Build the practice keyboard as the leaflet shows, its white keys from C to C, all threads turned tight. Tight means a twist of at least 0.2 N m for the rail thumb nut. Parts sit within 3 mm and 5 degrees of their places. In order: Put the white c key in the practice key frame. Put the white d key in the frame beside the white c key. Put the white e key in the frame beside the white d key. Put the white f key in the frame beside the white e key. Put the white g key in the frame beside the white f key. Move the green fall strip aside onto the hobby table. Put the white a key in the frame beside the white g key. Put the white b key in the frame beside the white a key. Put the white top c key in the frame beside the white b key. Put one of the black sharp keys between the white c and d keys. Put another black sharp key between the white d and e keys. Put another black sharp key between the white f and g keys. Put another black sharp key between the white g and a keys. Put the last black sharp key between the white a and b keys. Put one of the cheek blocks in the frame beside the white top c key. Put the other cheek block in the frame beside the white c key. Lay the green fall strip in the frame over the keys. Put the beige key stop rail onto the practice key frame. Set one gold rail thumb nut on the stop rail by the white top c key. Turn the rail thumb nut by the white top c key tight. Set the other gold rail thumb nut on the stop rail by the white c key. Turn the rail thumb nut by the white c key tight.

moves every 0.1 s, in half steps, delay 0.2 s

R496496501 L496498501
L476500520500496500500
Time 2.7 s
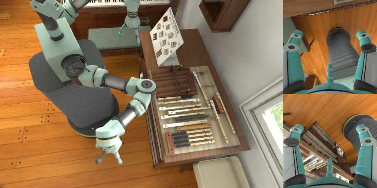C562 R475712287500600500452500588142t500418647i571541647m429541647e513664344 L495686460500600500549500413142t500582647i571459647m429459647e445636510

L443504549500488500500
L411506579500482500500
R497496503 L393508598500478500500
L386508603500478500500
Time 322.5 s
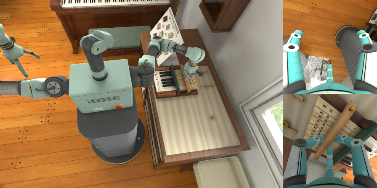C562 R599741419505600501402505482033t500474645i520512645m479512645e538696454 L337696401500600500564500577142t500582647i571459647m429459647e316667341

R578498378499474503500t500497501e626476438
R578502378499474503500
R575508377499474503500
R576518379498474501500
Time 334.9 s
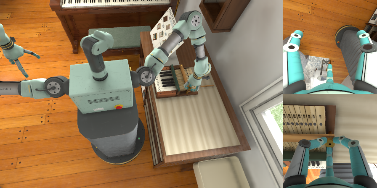C562 R601745398500600500464500407020t500483645i515509645m483508645e570633430 L337696401500600500564500577142t500582647i571459647m429459647e316667341

R501508497
hold
hold
Ri472482479m531484477
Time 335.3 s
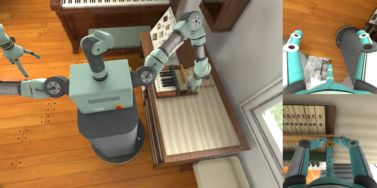C562 R601747398500600500464500407020t500483645i515509645m483508645e571634430 L337696401500600500564500577142t500582647i571459647m429459647e316667341

hold
hold
R502500499500548500500
R502500499500598500500
R502500499500638500500e481536537
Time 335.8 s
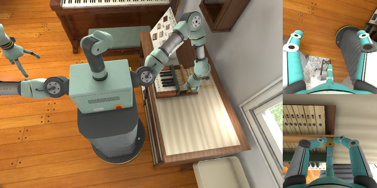C562 R601747398500600500464500407020t500483645i515509645m484509645e571634430 L337696401500600500564500577142t500582647i571459647m429459647e316667341

R502498499500656500500
R501498497500662500500
R501498497500664500500
R501498497500664500500t500522488i470485479m528481478e480544533
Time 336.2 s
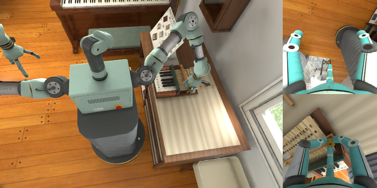C562 R601747398500600500413500451020t500483645i517507645m485510645e569638434 L337696401500600500564500577142t500582647i571459647m429459647e316667341

R501498497500664500500
R501498497500664500500
R501498497500664500500e482544527
R501498497500664500500
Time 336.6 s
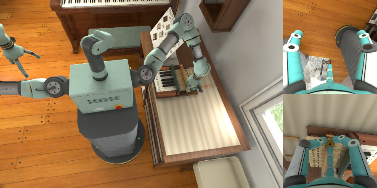C562 R601747398500600500411500546020t500483645i516508645m485509645e565647441 L337696401500600500564500577142t500582647i571459647m429459647e316667341

R501498497502664499500
R500498500502664499500i470486478e481542523
R500498500502664499500
R500498500500664500500
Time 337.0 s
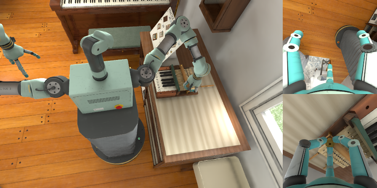C562 R601747397500600500468500595020t500483645i516508645m485509645e563652444 L337696401500600500564500577142t500582647i571459647m429459647e316667341

R502498499500664500500
R502498499500664500500e483546518
R502498499502664499500
R502498499502664499500
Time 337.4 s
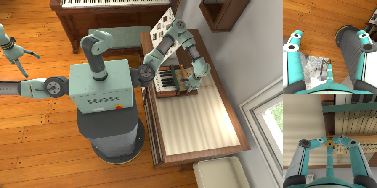C562 R601747398500600499561500579020t500483645i516508645m484509645e560662448 L337696401500600500564500577142t500582647i571459647m429459647e316667341

R502498499502664499500
R502498499502662499500e486550508
R502498499500662500500t500518491i477489486m523486485
R502496499500664500500t500506497i492496496m508495496
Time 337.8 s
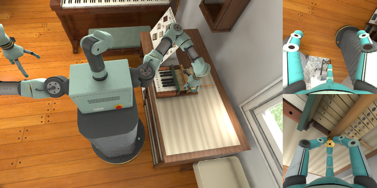C562 R601747398500600500600500504020t500482645i515508645m484508645e558670449 L337696401500600500564500577142t500582647i571459647m429459647e316667341

R502498499500656500500t500499500i501500500m500501500
R501498497500616500500t500498500i502501500m499501500
R501498497502568499500t500497500i502502500m498501500e496520500
Rt500496500i503502500m497501500
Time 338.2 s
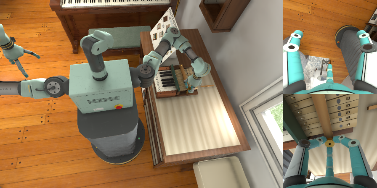C562 R601747398500600500576500435024t500481646i517509645m482510646e557676450 L337696401500600500564500577142t500582647i571459647m429459647e316667341

Rt500494500i505504500m495503500
Ri505503501m495503501
Rt500497501i503503501m497502501
R499498498500492500500i502502501
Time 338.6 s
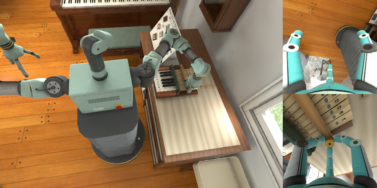C562 R601747398500600500562500421035t500474646i522512646m478513646e556678450 L337696401500600500564500577142t500582647i571459647m429459647e316667341

R500498500500454500500
R502498499500410500500t500499500
R502498499500372500500e507454500
R501498497500354500500
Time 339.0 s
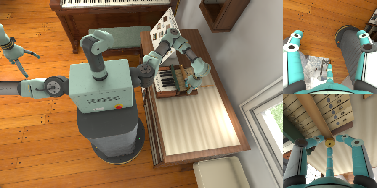C562 R601747398500600500570500428039t500473647i524514646m476513647e556678450 L337696401500600500564500577142t500582647i571459647m429459647e316667341

R501498497500348500500
R501498497498346501500
R501498497498346501500e509450492
R500498500500346500500
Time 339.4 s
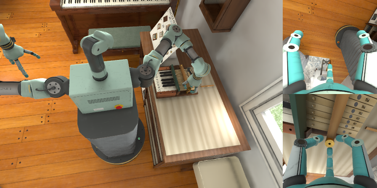C562 R601746398500600500600500496039t500472647i524514646m476513647e558671449 L337696401500600500564500577142t500582647i571459647m429459647e316667341

R500498500500346500500
R500498500500346500500
R501498497500346500500e511454487
R501498497500346500500
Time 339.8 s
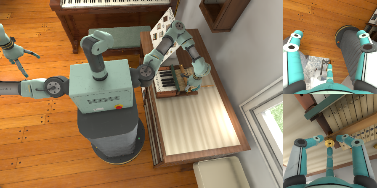C562 R601746398500600500571500571039t500472647i524514646m476513647e560663448 L337696401500600500564500577142t500582647i571459647m429459647e316667341

R501498497500346500500
R501498497500346500500
R499498498500346500500e512452481
R500498500500344500500
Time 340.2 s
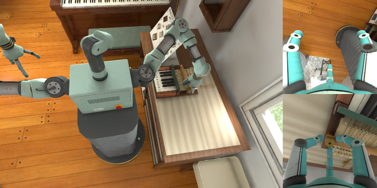C562 R601746398500600500496500600039t500472647i524514646m476513647e562656445 L337696401500600500564500577142t500582647i571459647m429459647e316667341

R500498500500344500500
R501498497499346498500
R501498497499346498500
R501498497500346500500e516456472
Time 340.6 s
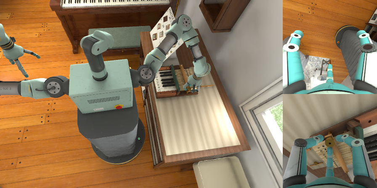C562 R601746398500600500417500556039t500472647i524514646m476513647e565647441 L337696401500600500564500577142t500582647i571459647m429459647e316667341

R500498500500346500500
R502498499500346500500
R501498497500346500500
R501498497500346500500t500504500i497498500m504498500
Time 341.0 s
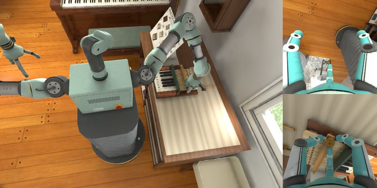C562 R601746398500600500401500488039t500472647i524514646m476513647e567642438 L337696401500600500564500577142t500582647i571459647m429459647e316667341

R499498498500344500500t500512500i490494500m510495500
R500498500500352500500t500506498i492495497m508496497e517460462
R499498498500390500500t500502500i498499500m502499500
Rt500502499i498499499m503499499
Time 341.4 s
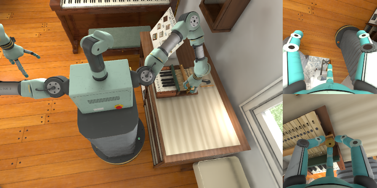C562 R601746398500600500442500419026t500480647i519511647m482511647e569636433 L337696401500600500564500577142t500582647i571459647m429459647e316667341

Rt500513496i485491493m515492493
Rt500521490i474484484m527485484
Rt500519491i477486486m524487485
hold
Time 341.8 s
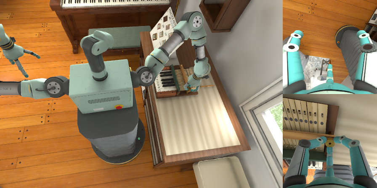C562 R601746398500600500476500403021t500482646i516510646m483509646e571632429 L337696401500600500564500577142t500582647i571459647m429459647e316667341

Rt500517491m523489486
Rt500516492i478488487m522490487
R502498496i479488487
Rt500515492i479488488m522490488
Rm521490488
Rt500517491i477487486m524489486
Rt500520489i475486483m526487483
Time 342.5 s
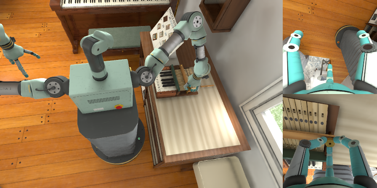C562 R601746398500600500476500403021t500482646i516510646m483508646e571632428 L337696401500600500564500577142t500582647i571459647m429459647e316667341

Rt500521488i473485482m528486481
hold
hold
R502498496500546500500
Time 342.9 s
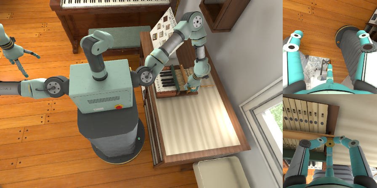C562 R601747398500600500476500403021t500483645i515510646m483508646e571632428 L337696401500600500564500577142t500582647i571459647m429459647e316667341

R502498496500592500500
R502498496500630500500
R501498497500646500500
R501498497500652500500e476540542
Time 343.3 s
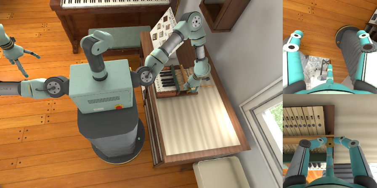C562 R601747398500600500452500412020t500483645i515510645m483508646e571634430 L337696401500600500564500577142t500582647i571459647m429459647e316667341

R501498497500654500500
R501498497500654500500
R502498499500654500500e480540533
R502498499500654500500i475483482m529486481
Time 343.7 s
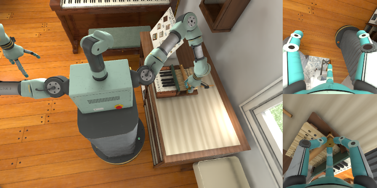C562 R601747398500600500403500474020t500483645i515511645m483509646e568640436 L337696401500600500564500577142t500582647i571459647m429459647e316667341

R502498499500656500500
R502498499500656500500
R502496499500654500500e481544526
R502498499500654500500
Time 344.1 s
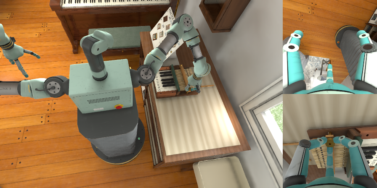C562 R601747397500600500415500553020t500483645i516510646m484509646e565647441 L337696401500600500564500577142t500582647i571459647m429459647e316667341

R502498499500654500500e485538518
R502498499502654499500
R502496499502654499500
R502496499502654499500
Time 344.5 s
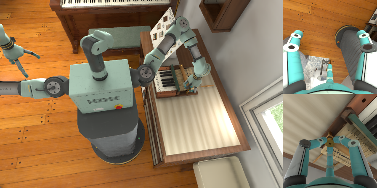C562 R601747397500600500492500600020t500483645i516509646m485509646e562655445 L337696401500600500564500577142t500582647i571459647m429459647e316667341

R502498499500654500500i472485482m526485482
R502498499500654500500e487546513
R502498499500654500500
R502498499500656500500
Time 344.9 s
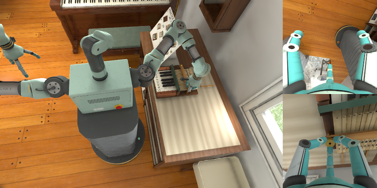C562 R601747397500600500560500580020t500482645i516509646m485509646e561661447 L337696401500600500564500577142t500582647i571459647m429459647e316667341

R503498498502656499500
R503496498502654499500e487546510
R503496498502654499500t500516492i479489487m521489487
R503498498500654500500t500506498i493496497m508496497
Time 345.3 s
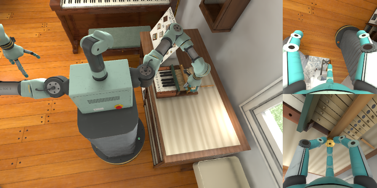C562 R601747398500600500599500510020t500482646i516509646m484508646e559668449 L337696401500600500564500577142t500582647i571459647m429459647e316667341

R503498498500648500500t500499500i501500500m500501500
R502498499500608500500t500499500i502501500m499501500e489534504
R502498499500564500500t500498499i502502500m498502499
Rt500497499i503503500m497502499
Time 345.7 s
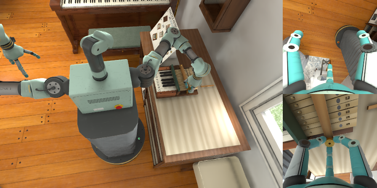C562 R601747397500600500576500435024t500479646i517509646m482509647e557676450 L337696401500600500564500577142t500582647i571459647m429459647e316667341

Rt500495500i504503500m495503500
Ri504502501
Rm498502501
R501498497500492500500
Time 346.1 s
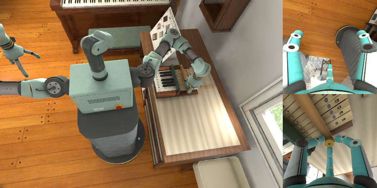C562 R601747398500600500563500422033t500475646i521512646m479512646e557678450 L337696401500600500564500577142t500582647i571459647m429459647e316667341

R501498497500454500500i501500500
R501498497500410500500
R499498498500374500500
R499498498500356500500e506452499
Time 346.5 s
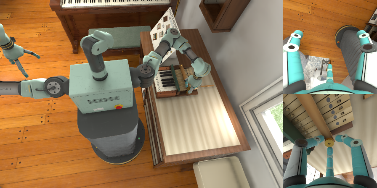C562 R601746398500600500571500429036t500474646i522513647m477513647e557678450 L337696401500600500564500577142t500582647i571459647m429459647e316667341

R500498500500348500500
R502498499500346500500
R501500497500346500500e513448490
R501500497500346500500
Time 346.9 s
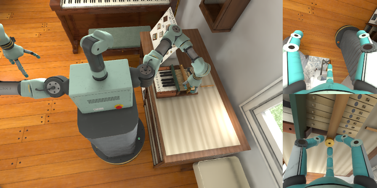C562 R601746398501600500600499507037t500474646i523513647m477513647e558669449 L337696401500600500564500577142t500582647i571459647m429459647e316667341

R501498497500346500500
R502498499498346501500
R502498499498346501500e511452487
R500498500498344501500
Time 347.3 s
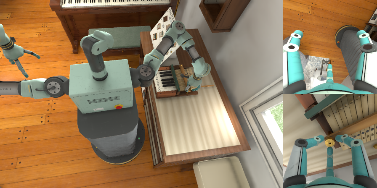C562 R601747397501600500563499578037t500474646i523513647m477513647e560661447 L337696401500600500564500577142t500582647i571459647m429459647e316667341

R499498498500344500500
R499498498500346500500
R501498497500346500500
R501498497500346500500e512456481
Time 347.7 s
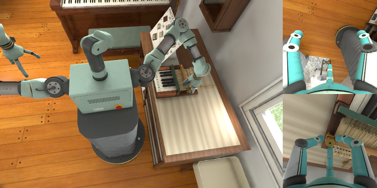C562 R601747398500600500495500600037t500474646i523513647m477513647e562656445 L337696401500600500564500577142t500582647i571459647m429459647e316667341

R502498499500346500500
R501498497500346500500
R501498497500346500500
R499498498500346500500e512458477
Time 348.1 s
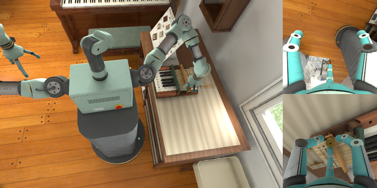C562 R601747398500600500423500564037t500474646i523513647m477513647e564649442 L337696401500600500564500577142t500582647i571459647m429459647e316667341

R500498500500346500500
R500498500500346500500
R501498497500346500500e517458466
R501498497500344500500t500503501i496498500m504498500
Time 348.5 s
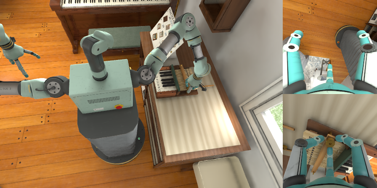C562 R601747398500600500401500487037t500474646i523513647m477513647e567643438 L337696401500600500564500577142t500582647i571459647m429459647e316667341

R501500497500344500500t500510501i495497500m509495500
R501498497500352500500t500507500m504497500
R499500498500392500500t500506500i495497500m505497500
R501498497t500502499i497499500m502499499
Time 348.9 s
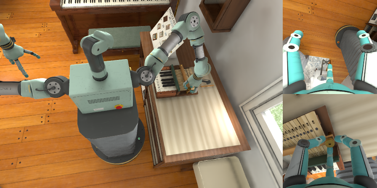C562 R601747398500600500443500418027t500480647i519511647m482511647e570636433 L337696401500600500564500577142t500582647i571459647m429459647e316667341

R501498497500474500500t500508497i492496496m511495495
Rt500512494i487493492m517492491
Ri488493493m516493492
Ri490494494
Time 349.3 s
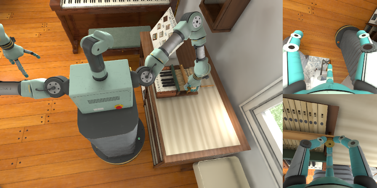C562 R601747398500600500476500403022t500482647i516509646m482509647e571633429 L337696401500600500564500577142t500582647i571459647m429459647e316667341

R501498497500508500500t500513494i487492493m518491491
R501498497499546498500t500515493i484490491m520490489
R501498497499590498500t500517492i482489489m522489487
R501496497499626498500e481530535
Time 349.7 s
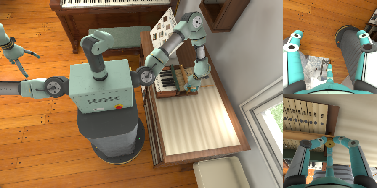C562 R601747398500600500475500403021t500483646i516509646m483509647e571633429 L337696401500600500564500577142t500582647i571459647m429459647e316667341

R501496497502646499500t500516492i481491490
R501496497502652499500m520487488
R501498497502654499500
R501496497500654500500
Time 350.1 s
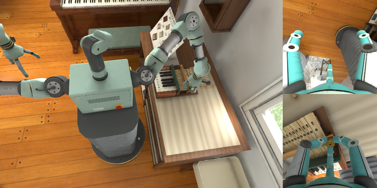C562 R601747398500600500422500437021t500483646i517508646m484511646e569637433 L337696401500600500564500577142t500582647i571459647m429459647e316667341

R501496497500656500500i481492490m519486489
R501496497500656500500e482540527
R501498497500654500500
R500498500502654499500
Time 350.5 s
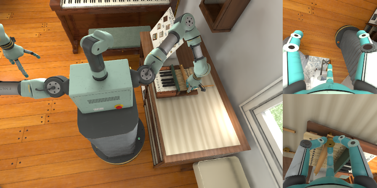C562 R601747397500600500401500514021t500483646i517509646m484511646e566644439 L337696401500600500564500577142t500582647i571459647m429459647e316667341

R502496499502654499500t500514493i482492490m518487489
R502496499502654499500m517487489
R502496499500654500500i482493490e483544522
R502498499500654500500
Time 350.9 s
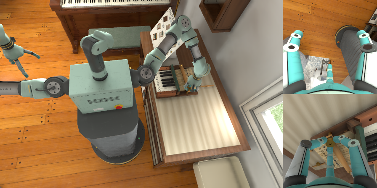C562 R601747397500600500443500582021t500483646i517509646m484510647e564650443 L337696401500600500564500577142t500582647i571459647m429459647e316667341

R503498501500656500500
R503496501502656499500e484542517
R503496501502656499500i480493490
R503496501502654499500
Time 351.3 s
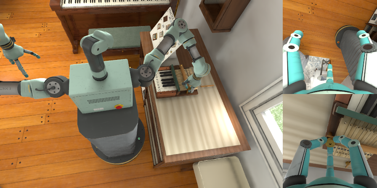C562 R601747397500600499532501595021t500483646i517509646m484510646e561659447 L337696401500600500564500577142t500582647i571459647m429459647e316667341

R503496498502654499500t500516492i480493489m518487489e485546514
R503496498502654499500
R503496498502654499500e487544510
R503496498500654500500
